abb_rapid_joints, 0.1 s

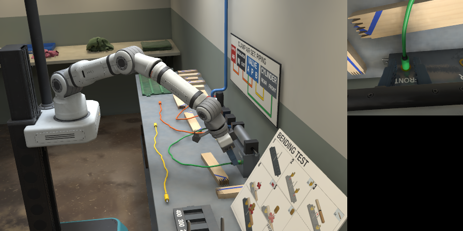R joints 40 65 53 22 46 -55, 703 -464 60, 40 1 -92, -3 100 -1, 30. Torso joints 560. Base. Camera 380 -1756 755, 8 93 -36, 99 -10 -4
MoveAbsJ [40.1,64.8,53.3,21.5,45.7,-54.8], vmax, fine, tool0;
g_MoveTo 30.4;
Set_torso [559.7];
Set_base [0.0,0.0,0.0];

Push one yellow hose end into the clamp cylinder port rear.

MoveAbsJ [40.9,59.8,59.1,20.3,44.1,-50.2], vmax, fine, tool0;
